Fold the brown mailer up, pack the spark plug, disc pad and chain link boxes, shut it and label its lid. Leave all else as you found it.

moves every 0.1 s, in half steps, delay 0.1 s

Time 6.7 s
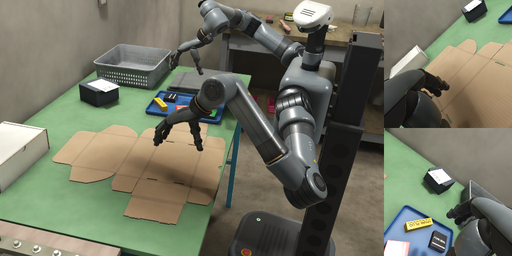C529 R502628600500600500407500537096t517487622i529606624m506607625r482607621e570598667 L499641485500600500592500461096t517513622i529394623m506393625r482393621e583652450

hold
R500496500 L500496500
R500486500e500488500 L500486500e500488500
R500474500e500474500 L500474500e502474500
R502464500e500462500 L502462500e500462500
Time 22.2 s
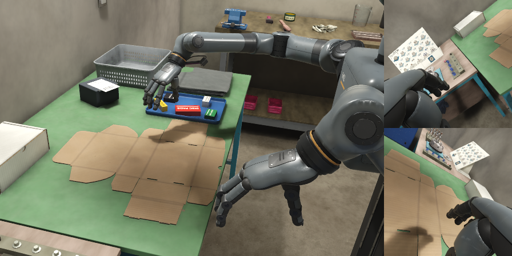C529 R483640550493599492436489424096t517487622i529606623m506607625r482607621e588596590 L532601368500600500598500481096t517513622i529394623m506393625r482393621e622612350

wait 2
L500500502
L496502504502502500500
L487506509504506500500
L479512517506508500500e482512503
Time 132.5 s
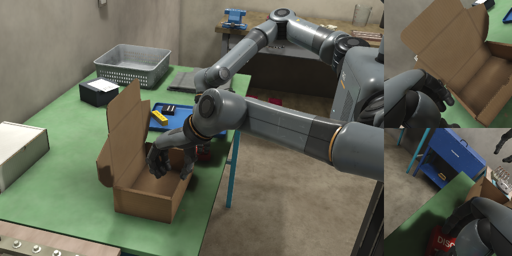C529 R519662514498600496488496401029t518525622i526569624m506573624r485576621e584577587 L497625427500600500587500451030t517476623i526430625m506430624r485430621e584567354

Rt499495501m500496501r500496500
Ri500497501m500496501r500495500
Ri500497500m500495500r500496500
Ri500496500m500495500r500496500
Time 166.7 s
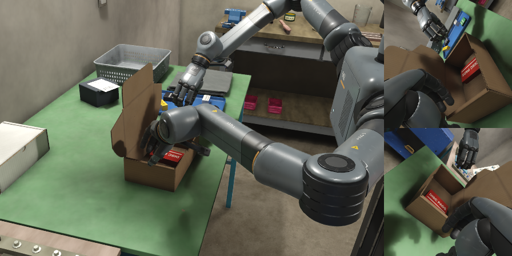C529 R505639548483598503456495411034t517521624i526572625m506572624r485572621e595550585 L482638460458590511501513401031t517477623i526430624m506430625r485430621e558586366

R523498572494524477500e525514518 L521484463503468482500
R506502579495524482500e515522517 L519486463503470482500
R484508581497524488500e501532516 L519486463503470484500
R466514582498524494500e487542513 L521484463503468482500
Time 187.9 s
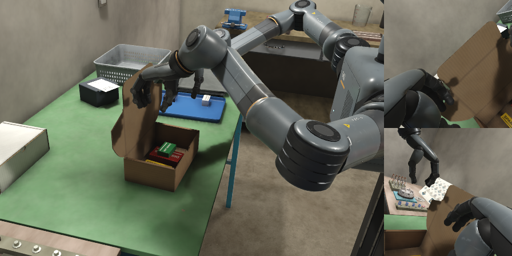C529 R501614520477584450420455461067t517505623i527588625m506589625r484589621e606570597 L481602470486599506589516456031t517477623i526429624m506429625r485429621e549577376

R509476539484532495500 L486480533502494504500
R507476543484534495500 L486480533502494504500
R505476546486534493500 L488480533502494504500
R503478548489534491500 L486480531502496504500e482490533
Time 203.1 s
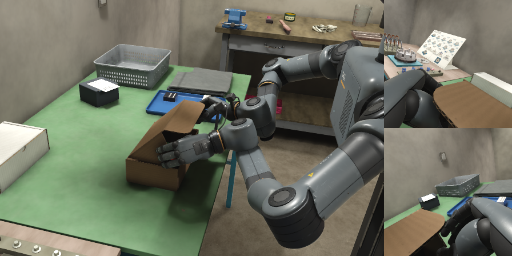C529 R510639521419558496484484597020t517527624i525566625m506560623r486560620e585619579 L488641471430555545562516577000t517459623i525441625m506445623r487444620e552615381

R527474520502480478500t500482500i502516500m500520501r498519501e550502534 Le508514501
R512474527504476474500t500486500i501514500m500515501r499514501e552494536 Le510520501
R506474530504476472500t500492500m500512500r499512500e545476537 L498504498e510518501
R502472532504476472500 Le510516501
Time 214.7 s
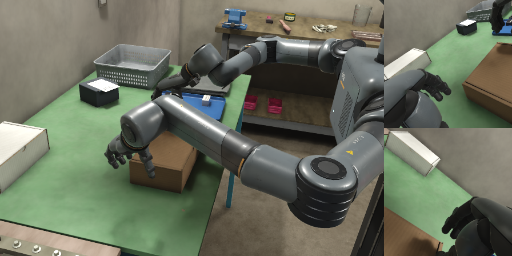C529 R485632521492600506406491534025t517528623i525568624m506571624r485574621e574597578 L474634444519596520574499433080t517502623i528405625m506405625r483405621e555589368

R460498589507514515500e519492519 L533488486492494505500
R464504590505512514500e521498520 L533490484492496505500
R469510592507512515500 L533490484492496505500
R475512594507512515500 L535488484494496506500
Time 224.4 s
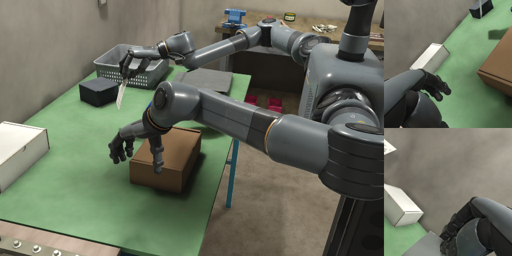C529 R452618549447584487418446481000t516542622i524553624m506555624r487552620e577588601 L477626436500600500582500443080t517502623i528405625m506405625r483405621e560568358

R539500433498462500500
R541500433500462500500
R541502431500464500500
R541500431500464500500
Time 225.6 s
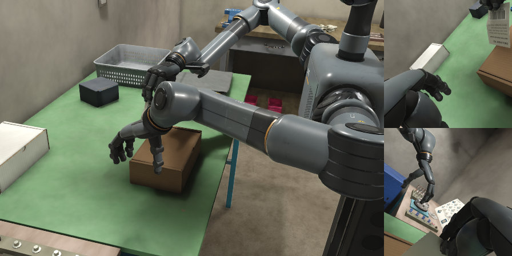C529 R482618500475583450463445425000t517542622i524553624m506554624r487551620e568565593 L477626436500600500582500443080t517502623i528405625m506405625r483405621e560568358

R541500429498464500500
R532500444500472500500
R516500475500486500500
hold
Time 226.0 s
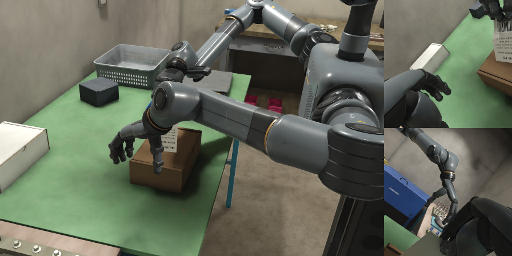C529 R489618488486583446479444420000t517542622i524553624m506554624r487551620e562563589 L477626436500600500582500443080t517502623i528405625m506405625r483405621e560568358

R500500502
hold
R500512502
R500530506
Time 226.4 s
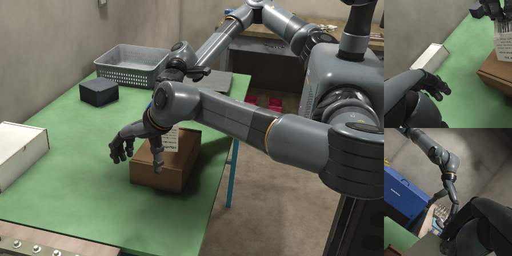C529 R489619489486583446479444420000t517542622i524553624m506554624r487551620e562564589 L477626436500600500582500443080t517502623i528405625m506405625r483405621e560568358

R501542512
R505542518
R506542525t502516494m500494498r500499500
R508540525t502516494m500495498
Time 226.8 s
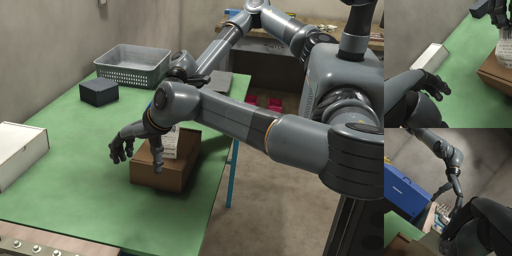C529 R490627492486583446479444420000t517541622i524552624m506554624r487551620e562568590 L477626436500600500582500443080t517502623i528405625m506405625r483405621e560568358

R508538527i499490496
R508536529r500499500
R508534531
R508532531
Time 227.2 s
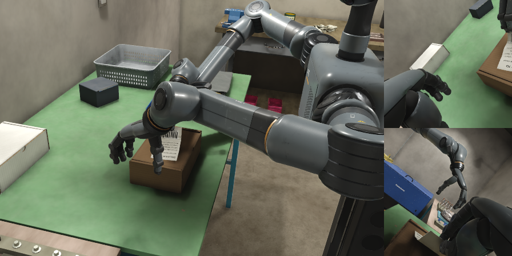C529 R492636498486583446479444420000t517541623i524552624m506554624r487550620e564572593 L477626436500600500582500443080t517502623i528405625m506405625r483405621e560568358

R508532527
R508528525
R505520518
Rr500498499
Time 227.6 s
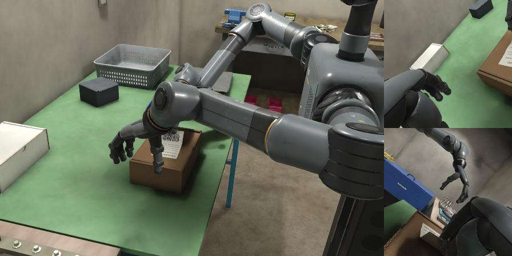C529 R493642504485583446479444420000t517541623i524552624m506554624r487550621e566575594 L477626436500600500582500443080t517502623i528405625m506405625r483405621e560568358

R500504502
hold
hold
R500502498512498495500t501508497i500495498m500497499r500499499
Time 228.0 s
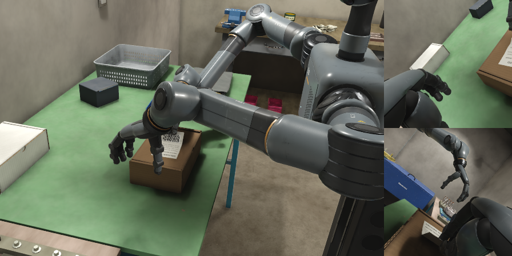C529 R493642504485583445479444420000t517540623i524552624m506554624r487550621e566575595 L477626436500600500582500443080t517502623i528405625m506405625r483405621e560568358

R498502494525498492500t501500500i500499500m500499500r500500501
R497500490531500490500t500499500i500501500m500501500r500501500
R497498486533500488500t500499500i500502500m500502500r500502500
R495496484535498488500t500500499i500503500m500503500r500503500
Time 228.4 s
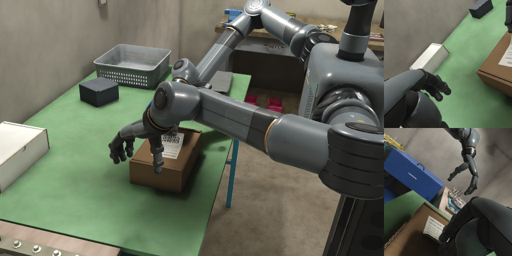C529 R493643503492593464476463410000t517537624i524553624m506554624r487552621e561565589 L477626436500600500582500443080t517502623i528405625m506405625r483405621e560568358

R495498484535498486500t500499499i500504500m500504500r500503500
R493502485535500486500t500492499i501510500m500509500r499514501
R493502485535500488500t500484500i501513500m500511500r498518499
R495502484535500488500t500477499i501515500m500517500r498519499e469448424
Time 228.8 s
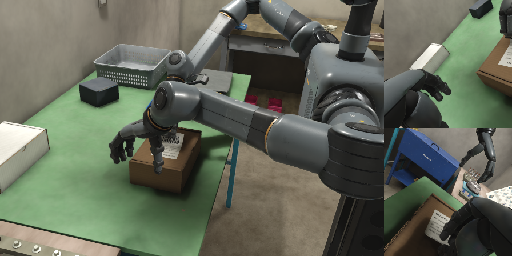C529 R493643502500599487475487404011t517533623i525560624m506561624r486561622e555553578 L477626436500600500582500443080t517502623i528405625m506405625r483405621e560568358

R495504484533500488500t500477499i501515500r499510499e471462428
R497506488531500488500t500482499m500510500r499507500e473470428
R497506490531500488500t500488499e477476430
R497506490527500490500t499501501e480486438
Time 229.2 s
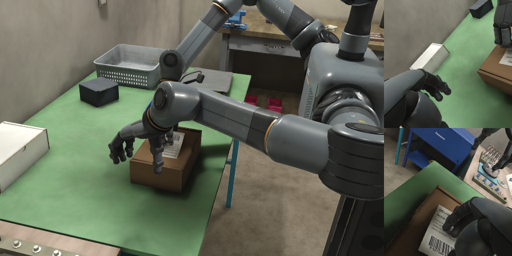C529 R492645500509599512475514404052t517508622i526576624m506576624r485576621e549544562 L477626436500600500582500443080t517502623i528405625m506405625r483405621e560568358

R497506490523500492500t500509501e483494451
R499504492517502493500e486500467
R498506494508502495500t500507501e489504479
R500506498504500496500e492508493
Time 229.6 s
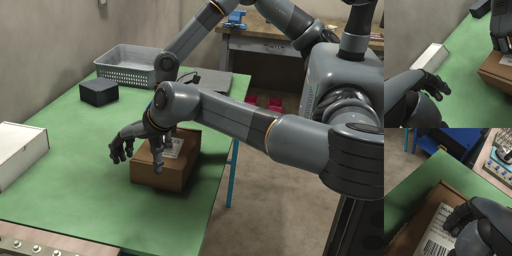C529 R491645498516595527475530408044t517515623i526576624m506575623r485576620e545542550 L477626436500600500582500443080t517502623i528405625m506405625r483405621e560568358

R502508502i500501501m500503502e496512506
R502510504r500501501e497512512
Re497510510
Rm500504502
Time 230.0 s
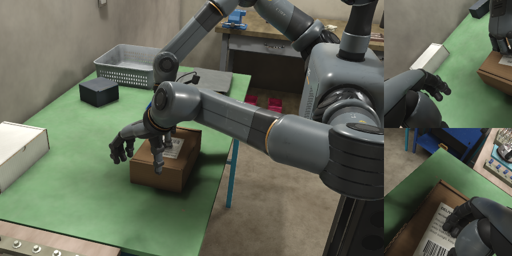C529 R491645498516595528476531408043t517516624i526576625m506575624r485577621e544543551 L477626436500600500582500443080t517502623i528405625m506405625r483405621e560568358

R502512504i500502501m500505502
Ri500502500r500501500
hold
Ri500503500m500506502r500502500
R502512506
R503512510m500507502e497510512
R506510523e502514528
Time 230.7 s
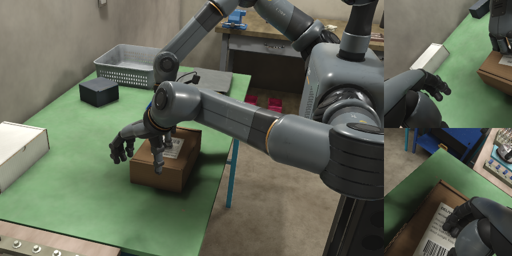C529 R491645498515595527476530408044t517516624i526577625m506576624r485578621e545544553 L477626436500600500582500443080t517502623i528405625m506405625r483405621e560568358

R509510537i500502500m500506502e507514537
R515512547i500500499r500499500e511514543
R516512553i500499500e515514547
R516512557i500498500e517516547
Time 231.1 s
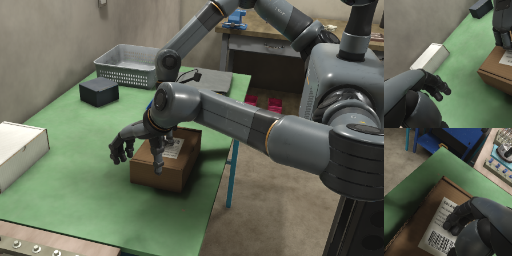C529 R493645503515595527476530408046t517516624i526579625m506579624r485578621e546546560 L477626435500600500582500443080t517502623i528405625m506405625r483405621e561568358

R516512553m500502501e517516545
R513512541m500501502e512514533
Re505514518
R498512494m500500502
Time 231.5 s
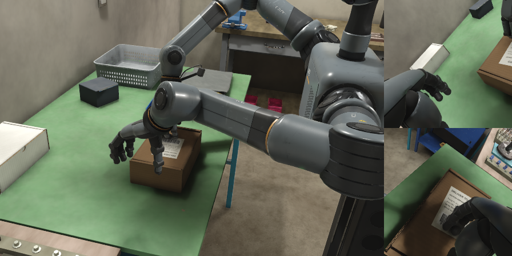C529 R495645513515595527476530408045t517516624i526577625m506579625r485578621e551549570 L477626436500600500582500443080t517502623i528405625m506405625r483405621e560568358

R490510465m500501501e477518482
R486508445e470518472
R484508437m500507501
R485508435i500503500m500508502
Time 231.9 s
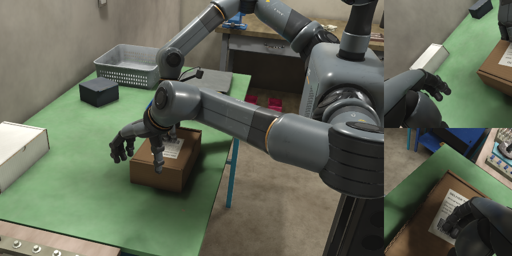C529 R493645505516595528476531408041t517516624i526575625m506573624r485576621e546551565 L477625436500600500582500443080t517502623i528405625m506405625r483405621e560568358

R486506439m500509502
R488506449r500503501
R491506461i500503500m500510502
R496506478m500510502r500503500
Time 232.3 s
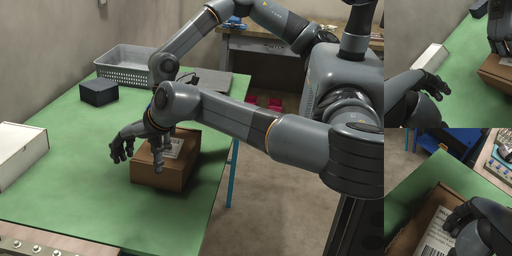C529 R490645495516595528476531408042t517516624i526576624m506574624r485576621e542552558 L477626436500600500582500443080t517502623i528405625m506405625r483405621e560568358

R499504490m500510502
Rm500510502
Rm500510502
Ri500499501
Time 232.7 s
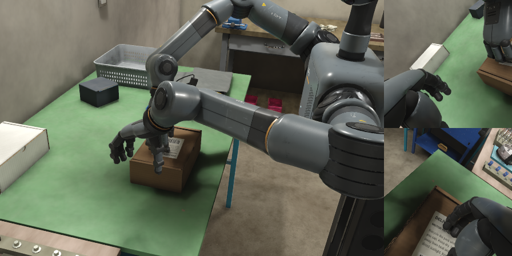C529 R490645492516595528476531408044t517516624i526578625m506576624r485579621e541552556 L477626436500600500582500443080t517502623i528405625m506405625r483405621e560568358

Ri500499500m500510502
R500500500r500499500
R502468506i500499500m500510502
R505436514498500500500
R513434541494500504500m500497499r500499500
R521450570494498506500m500492499
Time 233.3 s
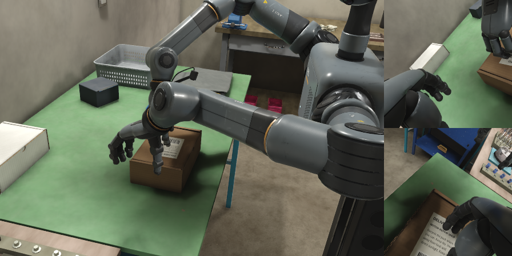C529 R490638493516595528476531408048t517516624i526577625m506586626r485578621e543549558 L476626436500600500582500443080t517502623i528405625m506405625r483405621e560568358

R524462586494498506500m500492499
R524468588494498506500
R524470584493498508500m500498499
R524470582493498508500
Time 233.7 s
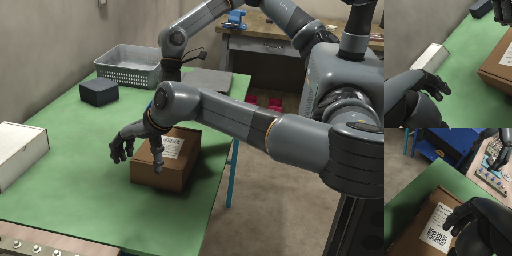C529 R495628512510597522475524406044t517516624i526577625m506578625r485577621e560545578 L477626436500600500582500443080t517502623i528405625m506405625r483405621e560568358

R524468582494498506500
R523472578494498506500
R515484549
hold
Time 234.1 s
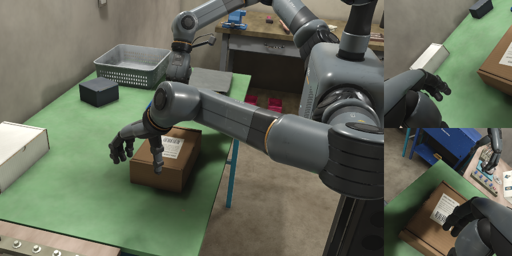C529 R500621529504599517475517405044t517516624i526577625m506577624r485577621e573547588 L477626436500600500582500443080t517502623i528405625m506405625r483405621e560568358

R498500498
hold
hold
hold
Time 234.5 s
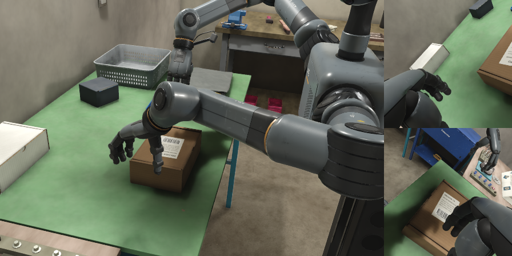C529 R500621529504598517476518405044t517516624i526577625m506577624r485577621e573547588 L476626435500600500582500443080t517502623i528405625m506405625r483405621e560568358

R502500504
hold
hold
hold
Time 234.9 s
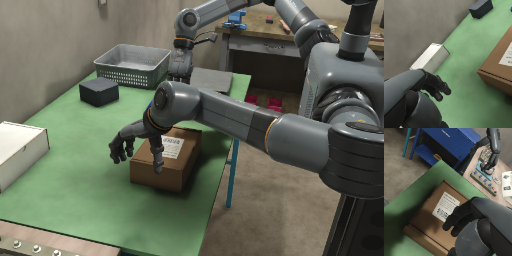C529 R500621530504598517476518405044t517516624i526577625m506577624r485577621e573547588 L477626436500600500582500443080t517502623i528405625m506405625r483405621e560568358

hold
hold
hold
hold
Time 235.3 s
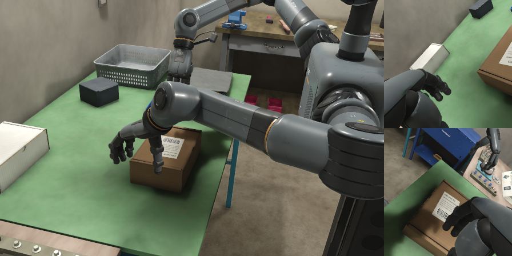C529 R500621530504598517476518405044t517516624i526577625m506577624r485577621e573547588 L477626436500600500582500443080t517502623i528405625m506405625r483405621e560568358

hold
hold
hold
hold
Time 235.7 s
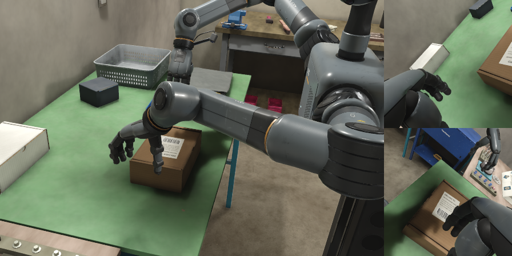C529 R500621530504598517476518405044t517516624i526577625m506577624r485577621e573547588 L477626436500600500582500443080t517502623i528405625m506405625r483405621e560568358

done
